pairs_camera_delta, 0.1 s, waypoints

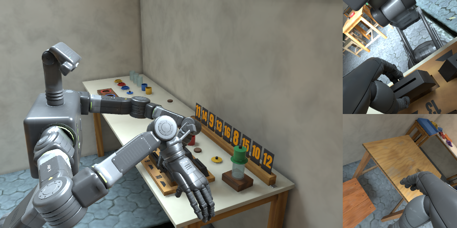R 62 246 843, 1 92 40, 72 27 -64, 96, tips 15 -12 123, 21 106 124, 4 106 125, -13 107 122, -28 104 102. L -14 244 1383, 0 92 40, 91 -17 38, 27, tips 15 -25 124, 24 -67 126, 6 -67 125, -10 -42 56, -22 -42 51. Base. Camera 850, -1 -92 -40

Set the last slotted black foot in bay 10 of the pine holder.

R: position x=-1 y=-1 z=+1 rotation rx=-0.3 ry=-0.2 rz=-0.3 thumb thumb_x=+0 thumb_y=+0 thumb_z=+0 middle middle_x=+0 middle_y=+0 middle_z=+0 ring ring_x=+0 ring_y=+0 ring_z=+0 | L: position x=+1 y=+13 z=+4 rotation rx=-0.1 ry=-0.3 rz=-0.5 grip=-14 thumb thumb_x=+1 thumb_y=-17 thumb_z=-4 index index_x=-1 index_y=+9 index_z=-2 middle middle_x=+0 middle_y=+6 middle_z=-2 ring ring_x=+1 ring_y=+0 ring_z=+0 little little_x=+1 little_y=+1 little_z=+1 | base forward=+0 left=-1 turn_left=+0.0
